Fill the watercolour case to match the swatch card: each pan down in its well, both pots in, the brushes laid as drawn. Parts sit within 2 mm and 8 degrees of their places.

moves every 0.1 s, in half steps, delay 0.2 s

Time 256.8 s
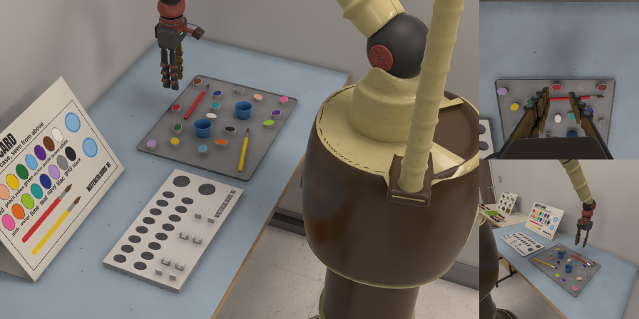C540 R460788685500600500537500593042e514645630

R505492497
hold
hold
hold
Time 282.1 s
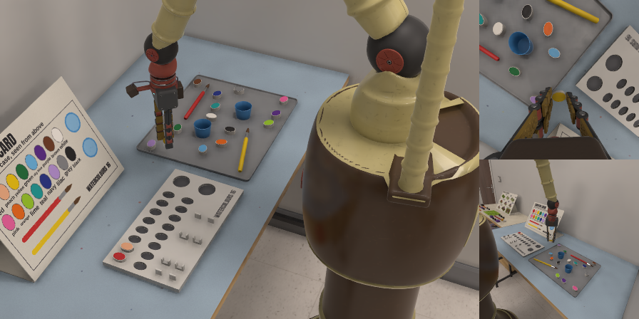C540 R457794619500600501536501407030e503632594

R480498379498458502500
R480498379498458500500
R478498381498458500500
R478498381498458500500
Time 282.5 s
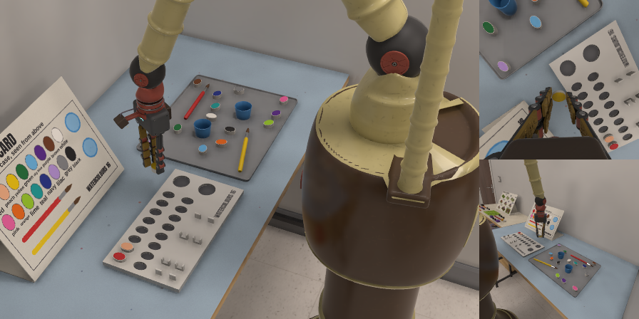C540 R452794593500600501563501423030e498631577

R478502381498458500500
R477508383498460500500
R481522396498470502500
R483532415498480502500
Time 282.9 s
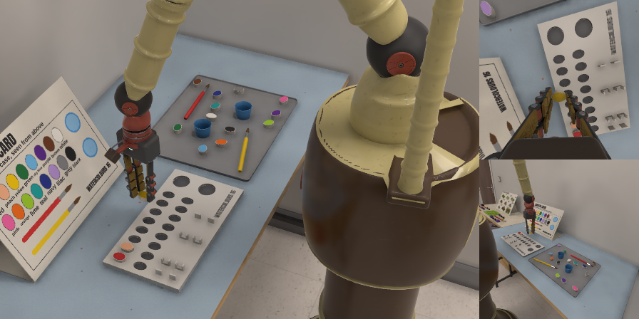C540 R446795567500600501584500446030e495632560

R491534447
R497528477
hold
R504502503
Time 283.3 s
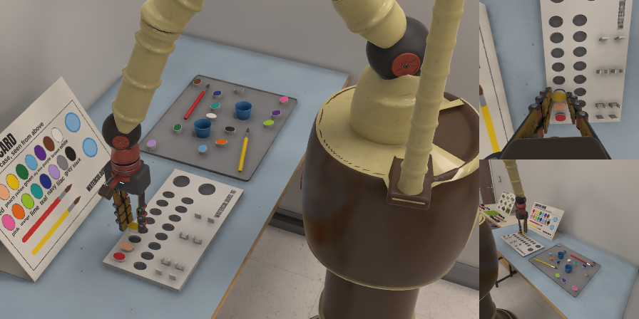C540 R443802551500600501590500457030e492639552

hold
hold
hold
hold
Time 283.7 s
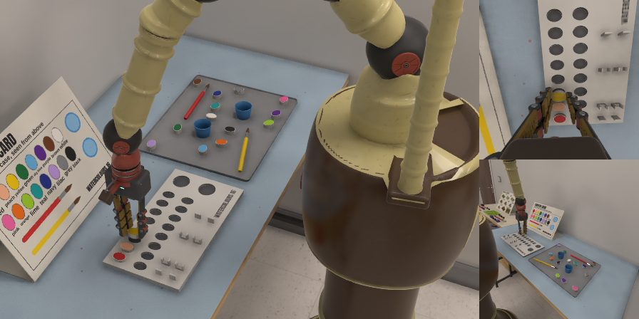C540 R443803551500600500590500457030e491639552

hold
R503496505
hold
hold
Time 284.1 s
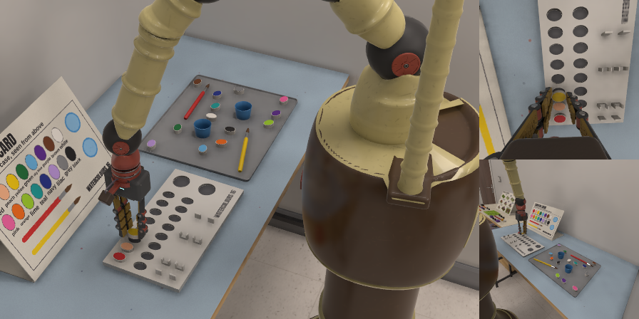C540 R443803551500600501590500457030e491639553

hold
R502506500
R502514500
R502516500
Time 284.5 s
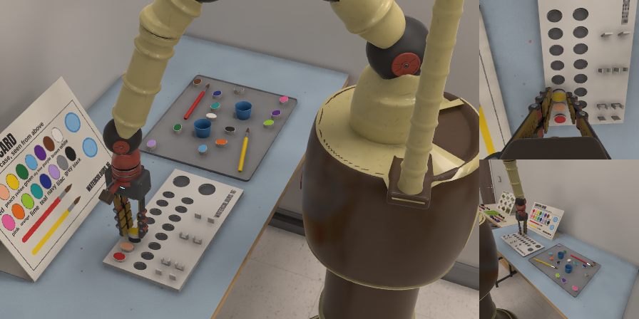C540 R443803551500600500590500457030e491640553

R500510500
R502506500
R504506501
hold
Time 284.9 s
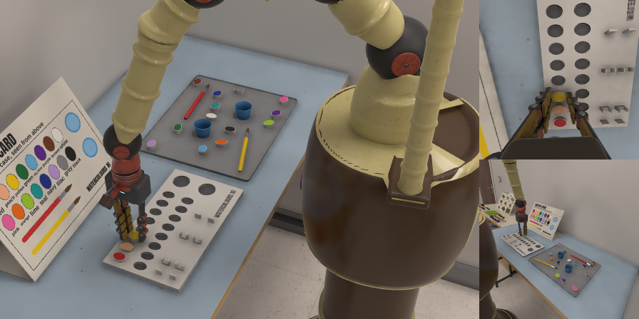C540 R443807551500600500590500457030e490643553

R502498502
hold
hold
R502498500500500500512
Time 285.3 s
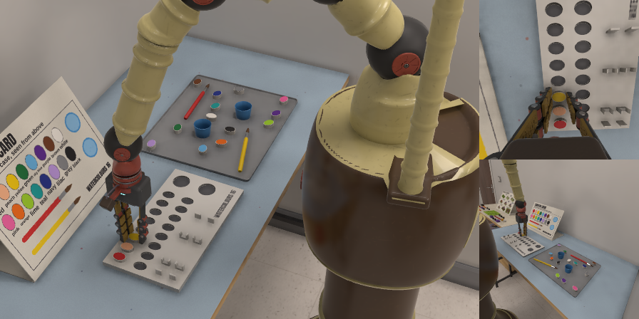C540 R443808551500600500590500457030e490643553

hold
hold
hold
hold
hold
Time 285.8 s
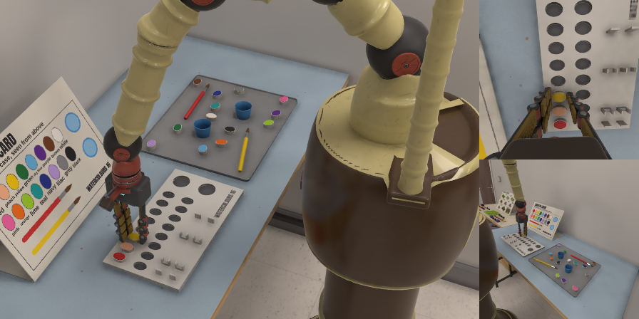C540 R443808551500600501590500457040e490644553

R504494503
R504482503
R503468505
R504454519
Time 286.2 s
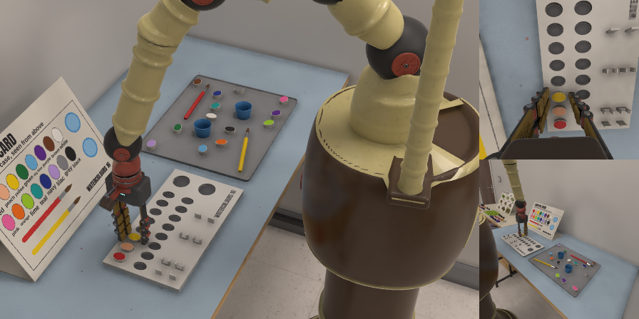C540 R443807551500600500590500457042e490642553

R510446541500504500500
R515454575498514500500
R519468604498528500500
R524484619500540500500
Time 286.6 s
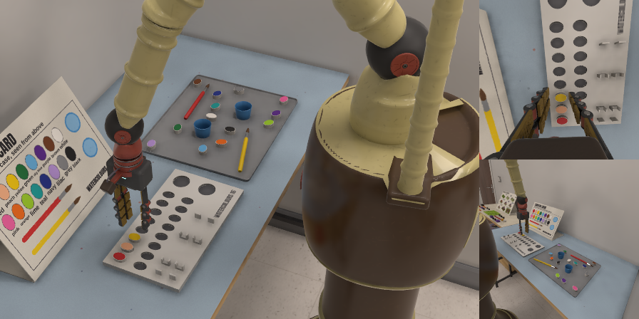C540 R445797560500600500588500453042e494634559

R524492621500548500500
R524496621500550498500
R524496621502552498500
R526496622502552500500
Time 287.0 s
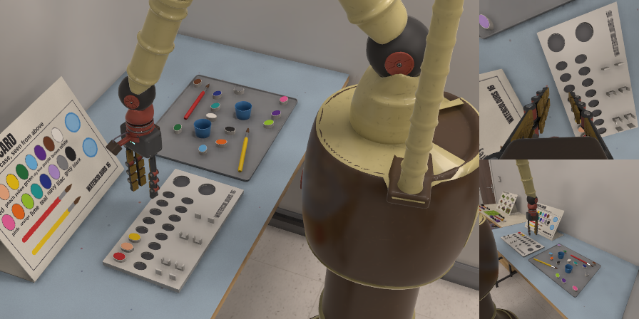C540 R449796586500600499568499427042e497632576

R525496624502552500500
R523496623502552498500
R523498623502552498500
R524500621502550500500
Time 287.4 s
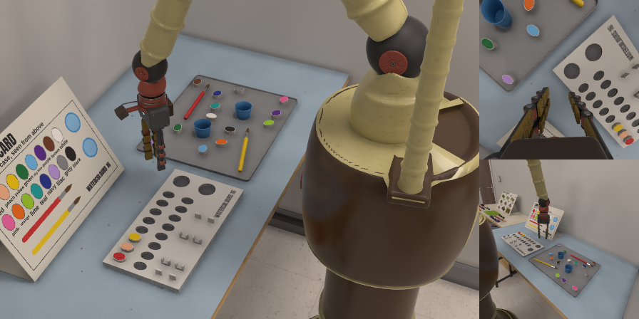C540 R454795613500600499535499406042e502633592

R524500621502550500500
R522500621502550500500
R522506619502548498500
R521518606502536498500
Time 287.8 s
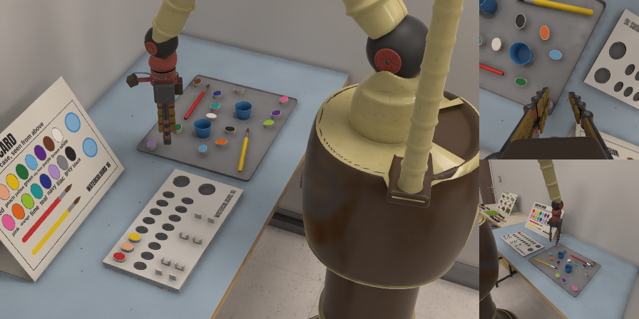C540 R459796639500600499498499400042e507637608

R516528589502522500500
R511530555502510500500
R505526526
R501514504
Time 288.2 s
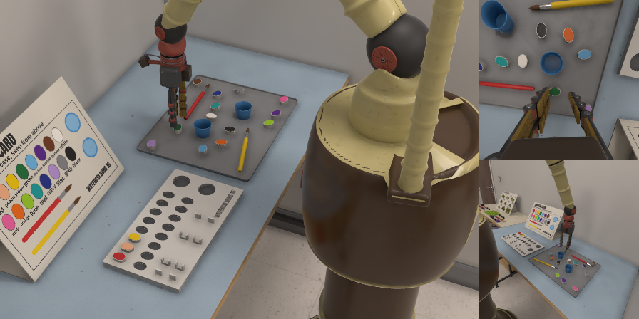C540 R463802659500600499479499402042e510645619

hold
hold
hold
hold
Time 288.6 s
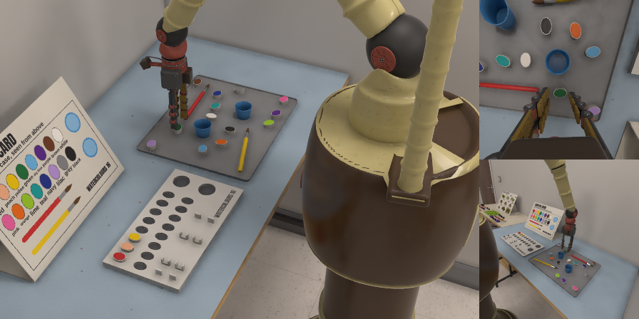C540 R463804659500600500479500402042e509647620

hold
R503496496
R501496494
hold
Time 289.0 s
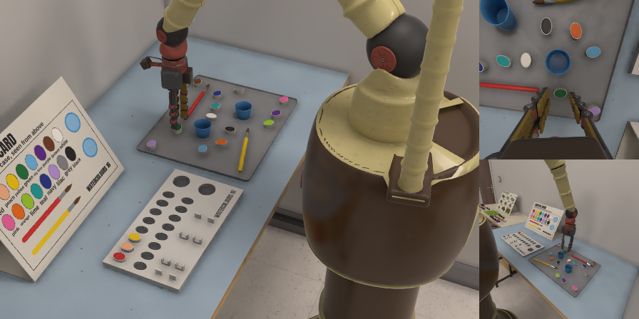C540 R463804659500600500479500402042e509647620

hold
R502496498
hold
R503502496
R501514494
R501522494500500500484
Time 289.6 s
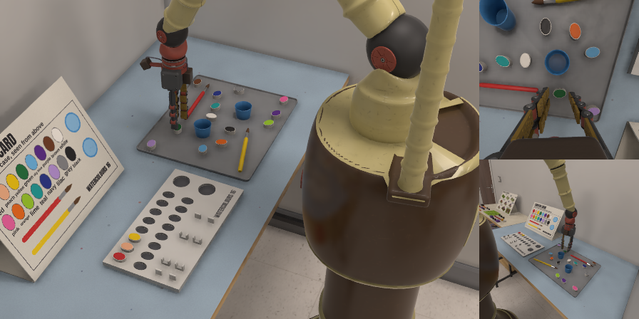C540 R463804659500600500479500402042e509647620

R501520496
R500510498
hold
R502496498
